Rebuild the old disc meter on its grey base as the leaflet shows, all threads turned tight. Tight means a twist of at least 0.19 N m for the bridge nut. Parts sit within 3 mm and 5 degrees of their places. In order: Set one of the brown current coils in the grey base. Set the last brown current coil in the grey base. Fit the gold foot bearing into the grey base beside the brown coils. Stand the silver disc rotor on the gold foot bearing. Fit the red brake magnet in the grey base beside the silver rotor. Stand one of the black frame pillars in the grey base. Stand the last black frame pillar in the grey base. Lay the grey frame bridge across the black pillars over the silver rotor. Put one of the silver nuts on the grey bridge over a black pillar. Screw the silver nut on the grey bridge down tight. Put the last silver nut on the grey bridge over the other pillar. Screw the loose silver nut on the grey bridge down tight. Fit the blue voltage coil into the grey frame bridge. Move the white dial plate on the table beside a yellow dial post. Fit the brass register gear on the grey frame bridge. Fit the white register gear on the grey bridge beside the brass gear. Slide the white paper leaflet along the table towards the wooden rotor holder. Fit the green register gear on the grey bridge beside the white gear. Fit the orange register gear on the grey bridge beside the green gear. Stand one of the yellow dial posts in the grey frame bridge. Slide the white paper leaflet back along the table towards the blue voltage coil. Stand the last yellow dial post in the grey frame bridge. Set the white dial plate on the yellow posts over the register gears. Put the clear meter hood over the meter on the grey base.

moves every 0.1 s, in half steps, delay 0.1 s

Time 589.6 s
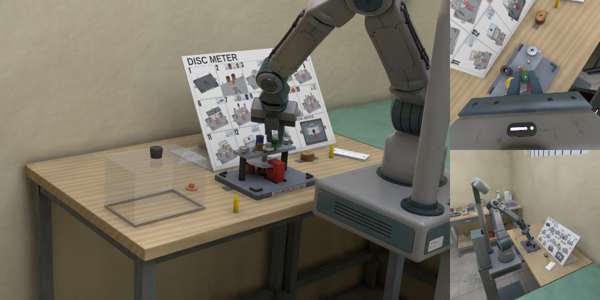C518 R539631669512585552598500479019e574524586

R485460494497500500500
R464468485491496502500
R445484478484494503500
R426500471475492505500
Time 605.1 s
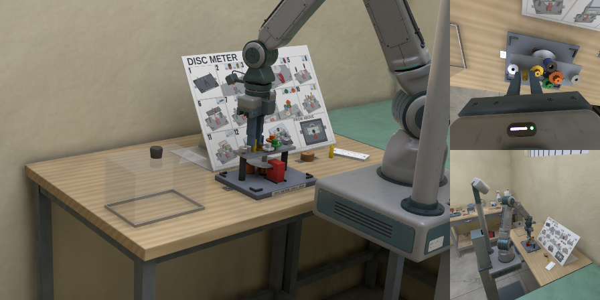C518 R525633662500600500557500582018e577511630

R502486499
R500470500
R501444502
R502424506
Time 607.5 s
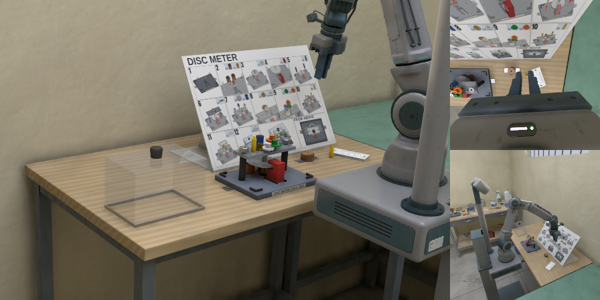C518 R577603744486598515572500570013e593509656

R544520599504508505500e472538578
R533528602507506505500e475544583
R525530604505506503500
R521530603505504503500
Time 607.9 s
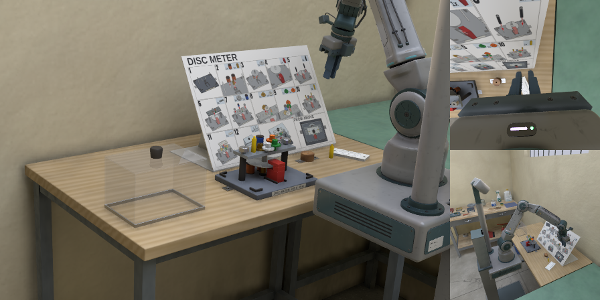C518 R585608764484597518575500566013e588518673

R518526597504504502500
R518520584
R516510562
R513502541
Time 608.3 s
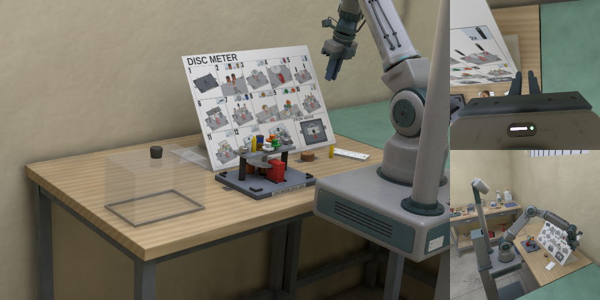C518 R588613782484597519576500565013e588529688

R508498519
hold
hold
R500498500501500502500
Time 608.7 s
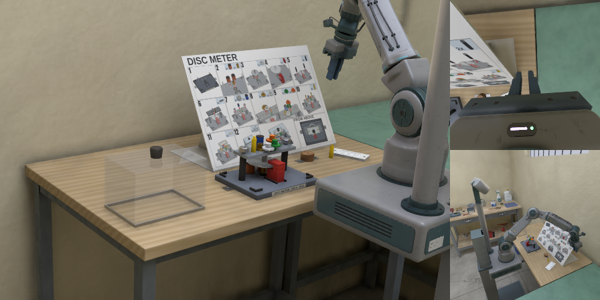C518 R589612784484597520576500565013e589530689

hold
hold
R497514503
R492530506
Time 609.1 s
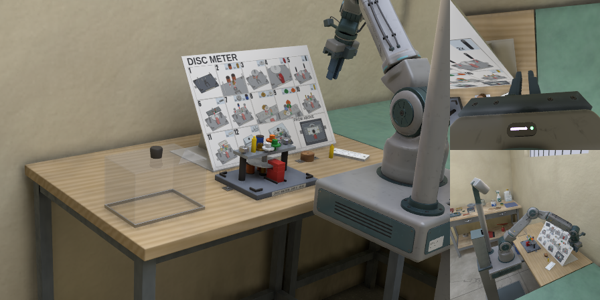C518 R589613785483596520576500565013e589530690

R488548507
R481552503
R475540492
R472520485
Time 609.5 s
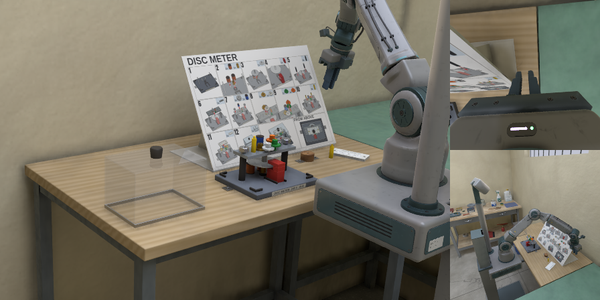C518 R586623785483596520576500565013e587533692

R473506481
R476502481
R472500476e481492480
R464500470
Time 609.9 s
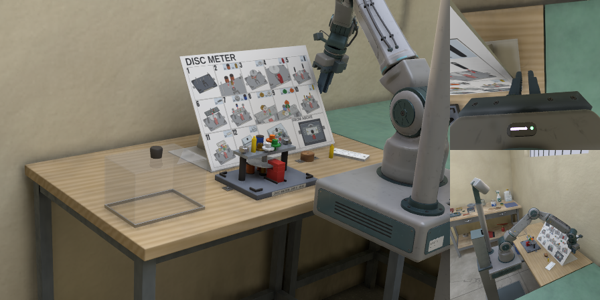C518 R581623781483596520576500565013e585532689

R455498462
R448498457
R445498452
R442500452
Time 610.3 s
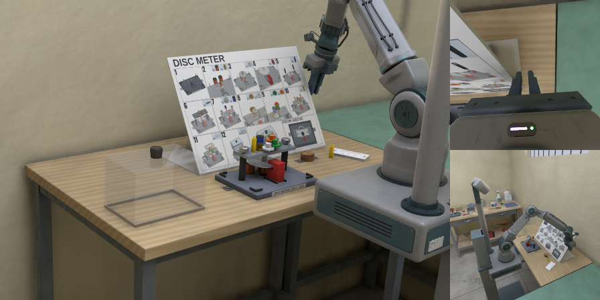C518 R571623773483596520576500565013e580528682

R442500452
R441500451
R441500451
R441500451e474490459
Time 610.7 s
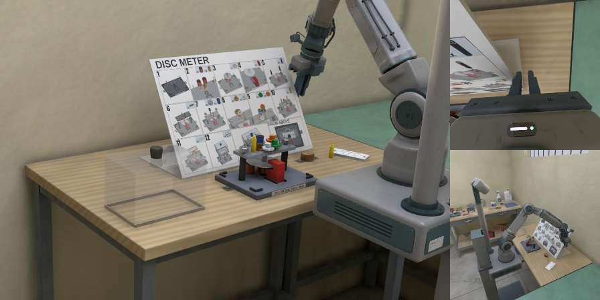C518 R559623763483596520576500565013e576525674

R443500451
R441500451
R442500452
R443500451
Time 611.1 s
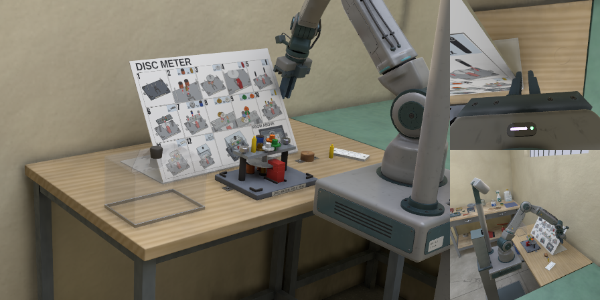C518 R547623753483596520576500565013e572523666

R442500452
R441500451
R447500455
R455498462
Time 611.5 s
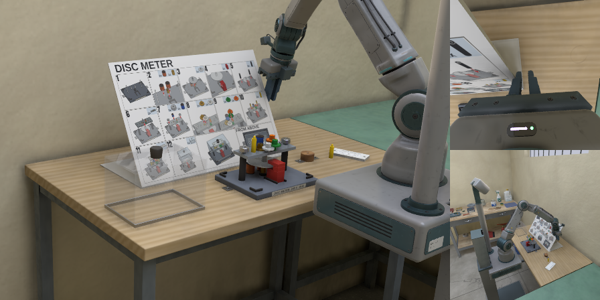C518 R536623743483597520576500565013e568522659

R467500473e484502477
R479500484
R496498495
R508492504
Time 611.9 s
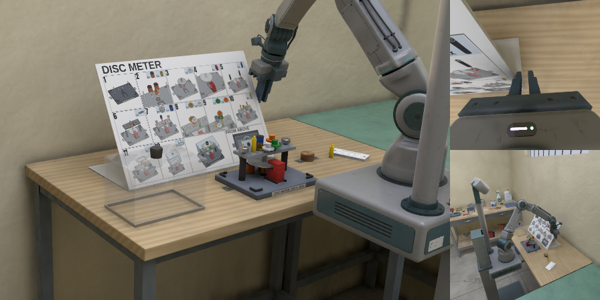C518 R531623739483597520576500565013e566522656

R519476507
R524460506
R523450502
R517452499
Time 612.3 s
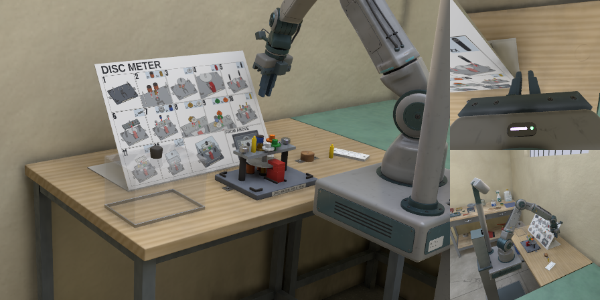C518 R535616740483596520576500565013e570519655

R509470498
hold
R500500500
hold
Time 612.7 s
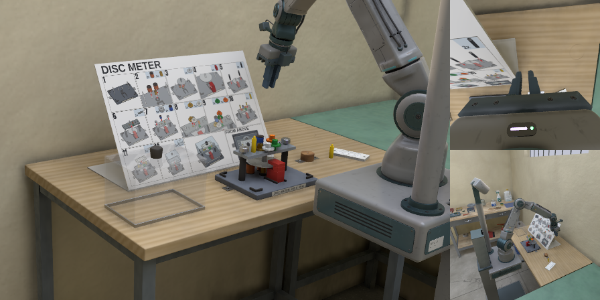C518 R536612740483596520576500565013e572518653

R502502499
R515506496
R529512491499496498500
R554514486493488495500
R571516482491480492500
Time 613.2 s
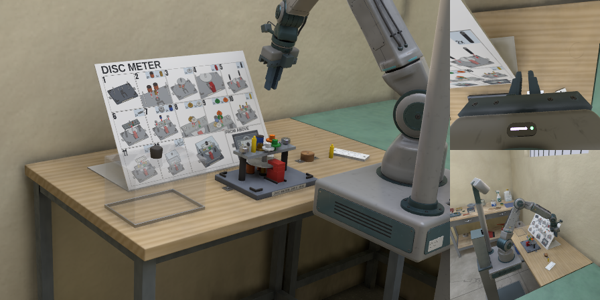C518 R540614738483597519575500567013e575516654

R583518478487474487500
R583518475487468485500
R583518478487466482500e515496511
R584520476487466482517e509498511
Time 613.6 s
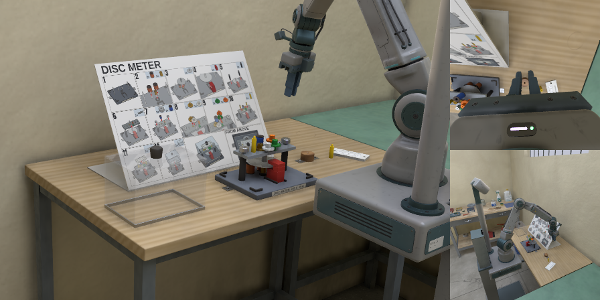C518 R557618734489599508560500580013e580514656

R583524478487466482500
R582528476489466481500
R579534479492466481500
R573542481493466480500
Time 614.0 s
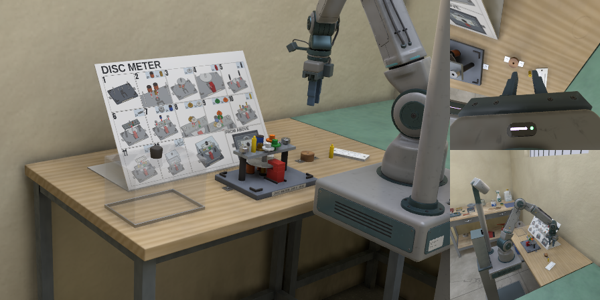C518 R574623729502600499539500592030e582514659

R562556484495466478500
R548568486495468478500
R531576490496474483500
R519576495498480488500
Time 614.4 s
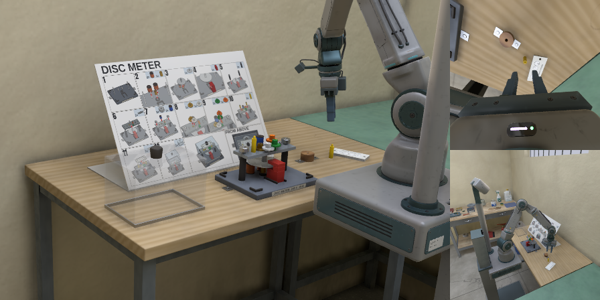C518 R586635726517599497516500599030e577519665

R507560499499490493500e466532525
R503538500500496497500e477524516
R500518500
hold
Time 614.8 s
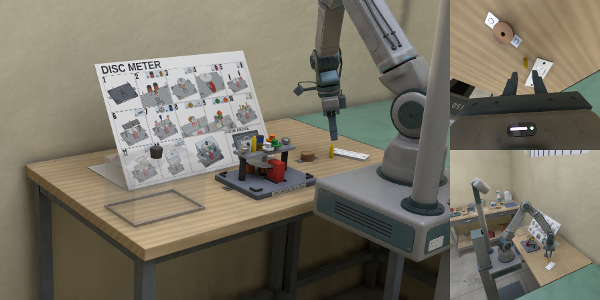C518 R587646726521598498509500600030e573524669

hold
hold
R497508500
R497520503
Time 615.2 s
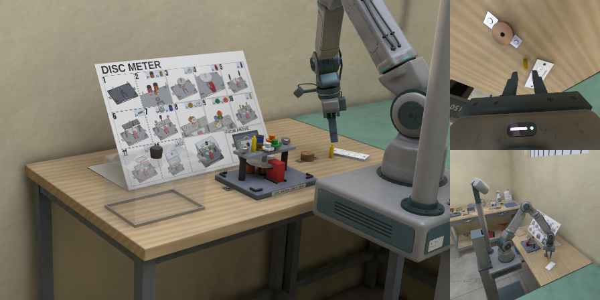C518 R587647726521598498509500600030e573524669

R497532503
R497536503
R498530501
R500520500
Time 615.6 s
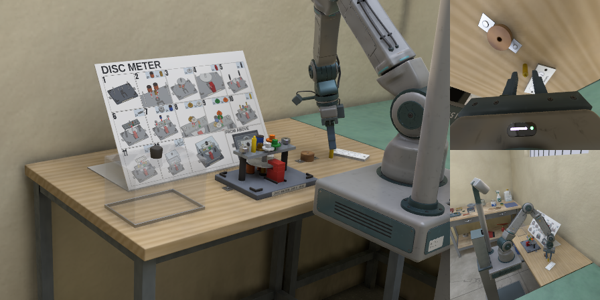C518 R586654726521598498509500600030e571528673

R500510500
hold
hold
hold
R500500500500500500478
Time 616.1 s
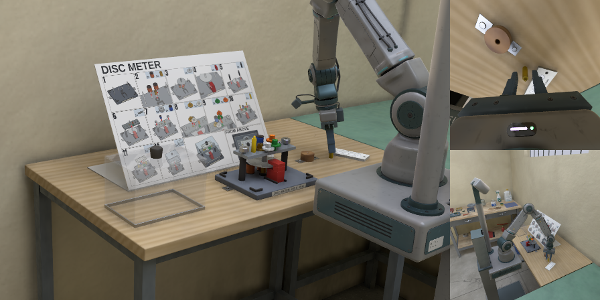C518 R586655726521598498509500600030e570528674

hold
hold
hold
R500492500
R500478500
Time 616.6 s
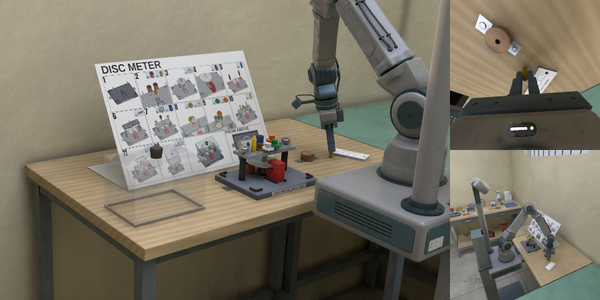C518 R586655726521598498509500600011e570528673

R497454497500498500500
R494432492500496500500
R483418480500490500500
R469416463500484500500
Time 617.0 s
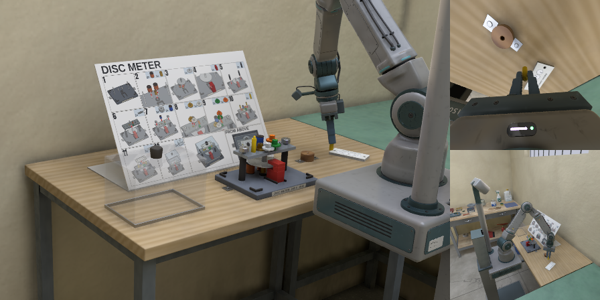C518 R585644725521598499507500600011e575521665

R454426445500478500500e527452417
R441438432500476500500e526460419
R434452424499476498500
R431462420499476498500
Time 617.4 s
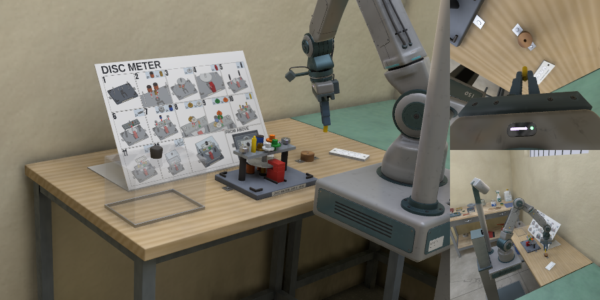C518 R575630714520598503491499600011e581512648

R429470418500476500500
R430472416498476501500
R428474417498476501500
R428478417498476501500
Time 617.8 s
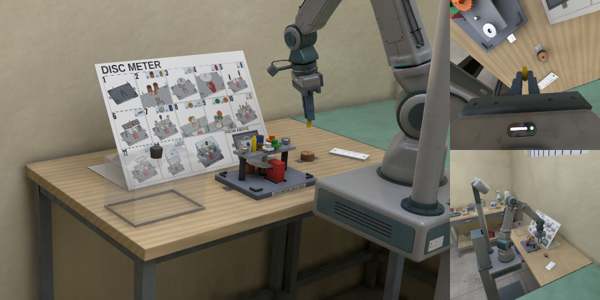C518 R561623697520598506474499597011e587507638

R431484420500478500500
R436494426499482498500
R449510441500486500500e481506477
R464528460498492501500
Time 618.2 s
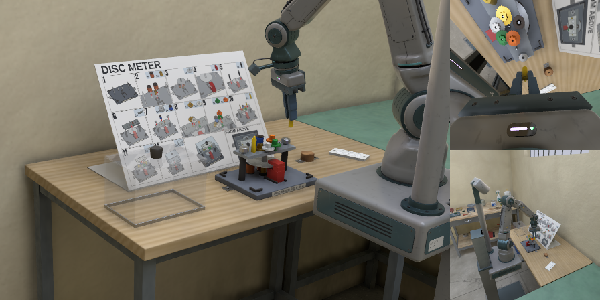C518 R547621681519598509461500592011e587507632

R481536477498496501500
R492534491
R499522498
R501510502
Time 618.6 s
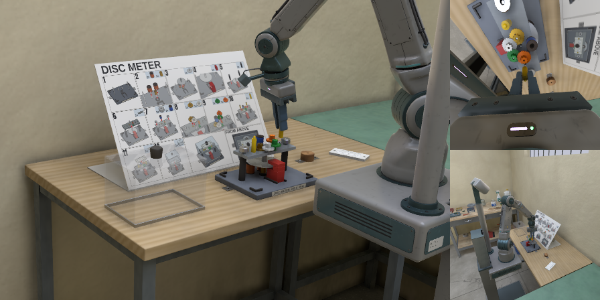C518 R543627676519598509458500591011e582509632

R501502502
hold
hold
R500502500
R501504502
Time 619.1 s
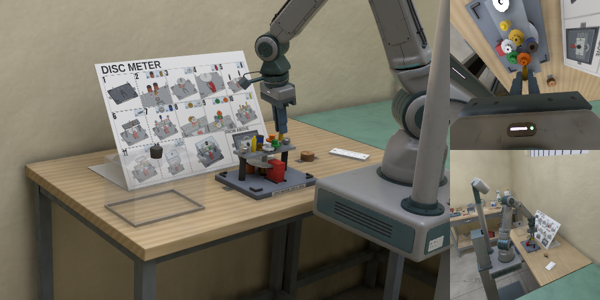C518 R544628677519598509458500591011e581509632

R500506503
R501508502
R500510500
R500510500
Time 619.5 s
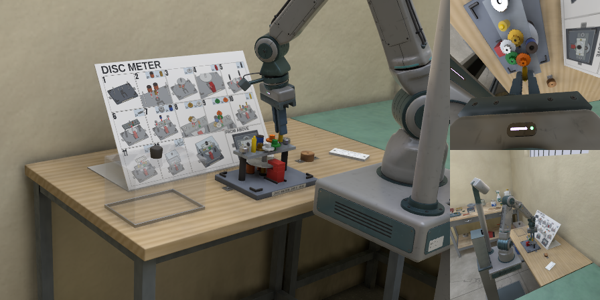C518 R544629677519598509458500591011e580510632

R500510500
R500510500
R500510500
R500510500
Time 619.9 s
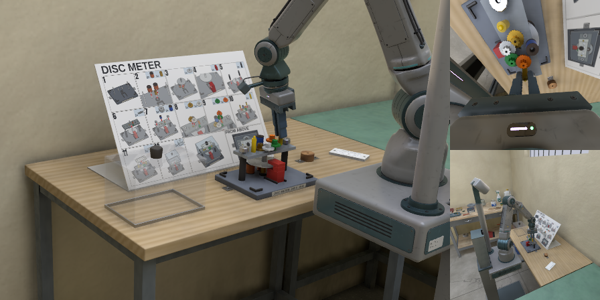C518 R543632677519598509458500591011e578510632

R500508500
hold
R500500500
hold
hold
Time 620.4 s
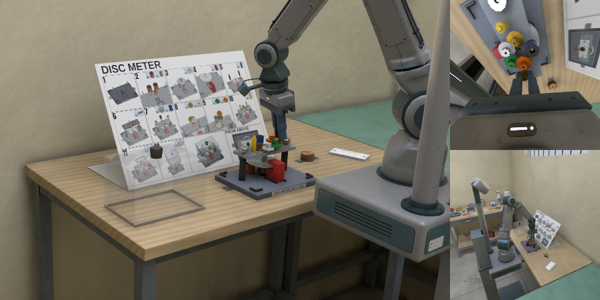C518 R543632677519598509458500591011e578511632

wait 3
R500500500500500500510
R500500500500500500507
hold
hold
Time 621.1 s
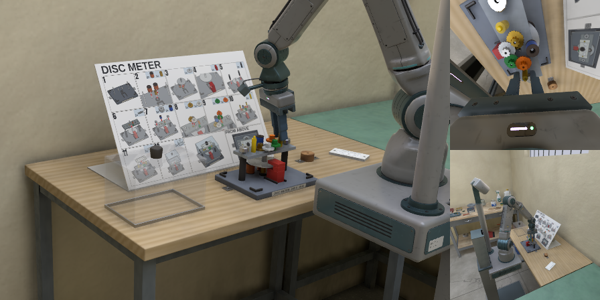C518 R543632677519598509458500591018e578511632

R500492500
R500478500
R501458502
R505442503
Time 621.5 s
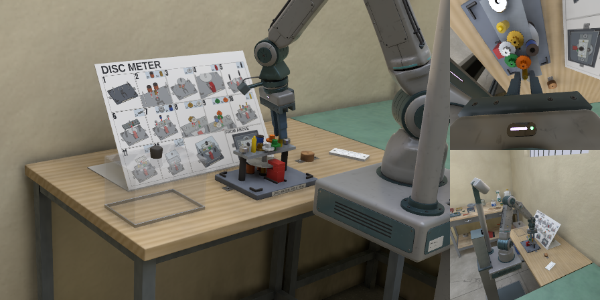C518 R543629677519598509458500591018e581509632

R514442514500504500500
R529452528498508501500
R547472547500514503500
R564490564498522504500
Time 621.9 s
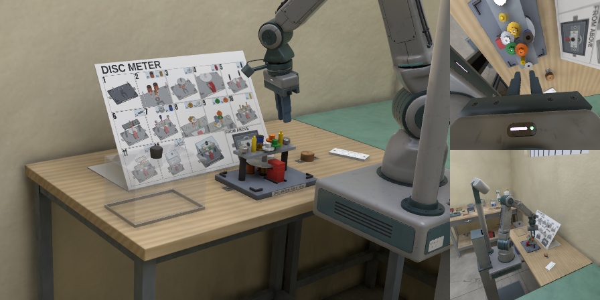C518 R547619681518598508461500592018e591506634

R574504573498530507500
R577514579498534507500
R579518580498536507500
R578522578499534506500e481510534
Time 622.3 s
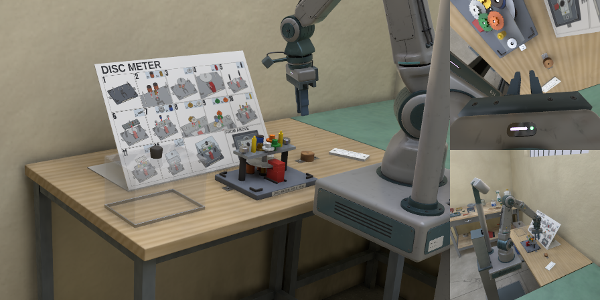C518 R562620696515599503482500598018e592506640

R578524578501534507540e478512539
R577524577501534507540e477516548
R578526578501536507535
R577532577501536507500
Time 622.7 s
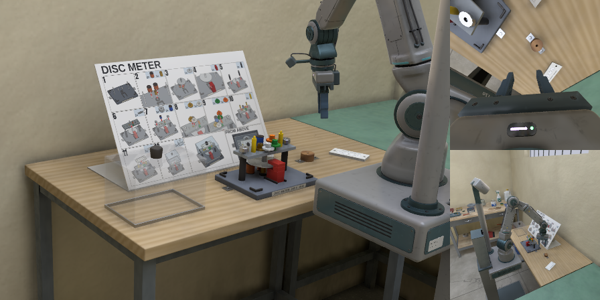C518 R578625712510600499507500600061e588509650

R574538576504534507500
R570548572504534507500
R564562564504534507500
R554578552502532506500
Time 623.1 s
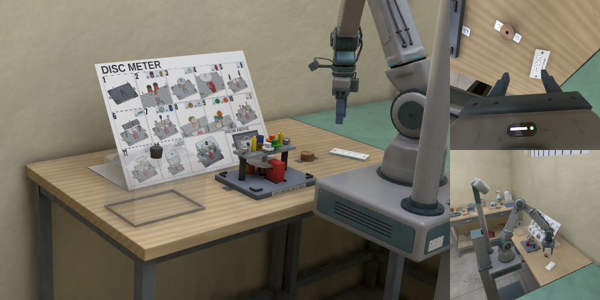C518 R593634727504600498531500595068e586516667

R539584538504526505500e489550580
R522584520503518503500
R511568509
R503546503
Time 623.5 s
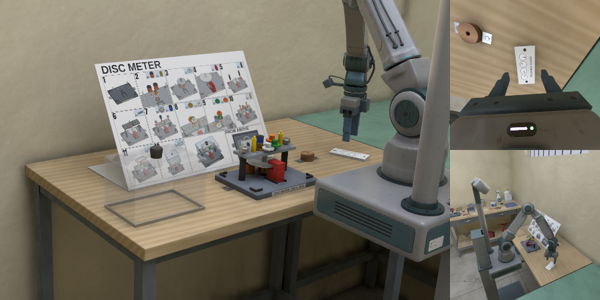C518 R600651734500600499547500588068e584525681

R500524500503500500500
R499510498
hold
hold
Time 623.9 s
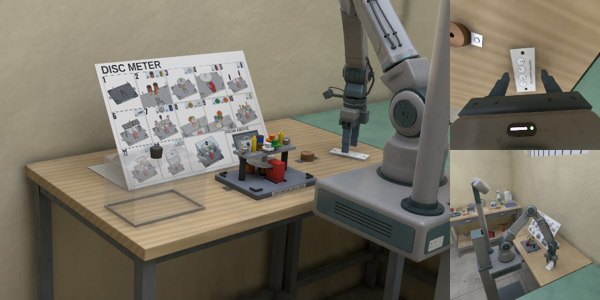C518 R600656734500600501547499588068e585527683

R502510499498502501500
R503522497
R503526497
R500522497
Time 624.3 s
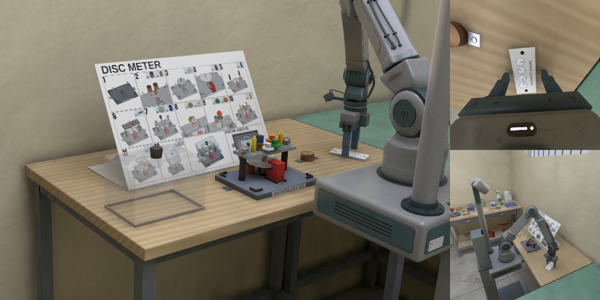C518 R601659734500600500548500588068e585529686

hold
R500504500
hold
R500500500
R500500500500500500476
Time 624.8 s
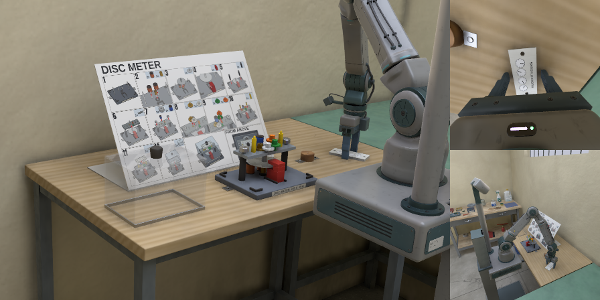C518 R601661734500600500548500588068e585529687

hold
hold
hold
R500498500
R500486500500500500494
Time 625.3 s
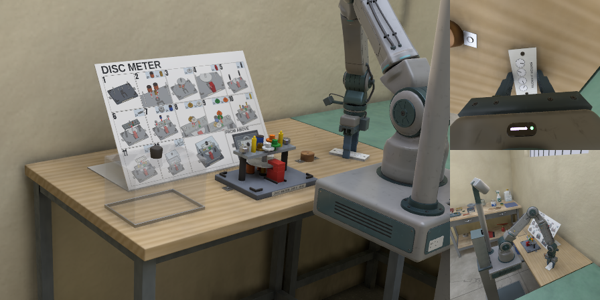C518 R601660734500600500548500588049e585529687

R500468500
R497444497502506499500
R492424491502516499500
R479410481500530500500e483456423
